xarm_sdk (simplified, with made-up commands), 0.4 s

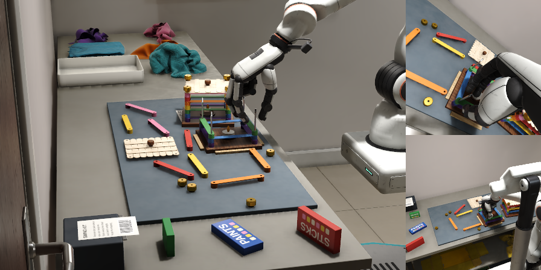R 501 22 105, -4 -2 -100, 100 -5 -4, 28, tips 22 42 177, 34 91 178, 9 91 178, -14 57 89, -30 56 81. Base. Camera 981 1706 711, -18 -92 -36, -98 20 0
arm.set_servo_cartesian([501.3, 21.7, 104.8, -177.8, 1.1, 87.4])
arm.set_gripper_position(174)
arm.move_thumb(21.7, 41.8, 176.8)
arm.move_index(33.9, 90.9, 178.4)
arm.move_middle(9.4, 91.2, 178.0)
arm.move_ring(-13.9, 57.4, 88.7)
arm.move_little(-30.3, 55.6, 80.6)
base.move(0.0, 0.0, 0.0)

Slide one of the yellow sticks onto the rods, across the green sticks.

arm.set_servo_cartesian([556.8, 59.3, 146.6, -178.0, 0.7, 90.3])
arm.set_gripper_position(175)
arm.move_thumb(21.9, 41.3, 176.8)
arm.move_index(33.9, 91.3, 178.4)
arm.move_middle(9.4, 91.4, 178.0)
arm.move_ring(-13.9, 56.5, 93.6)
arm.move_little(-30.5, 55.7, 84.0)
base.move(0.0, -0.1, 0.0)
